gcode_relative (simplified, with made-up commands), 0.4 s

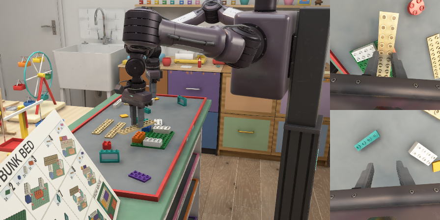R 582 -173 81, 0 1 -100, 65 -76 0, 45. L 429 223 92, 0 0 -100, 97 -26 0, 25. Base. Camera -184 1219 530, 43 -85 -32, -89 -45 0

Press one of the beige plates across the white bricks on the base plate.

T1 G91 G1 X38.0 Y-84.2 Z-9.5 A0.1 B0.2 C8.6 S45.4
T2 G91 G1 X-37.3 Y-46.3 Z-8.9 A-0.2 B0.0 C16.3 S14.4
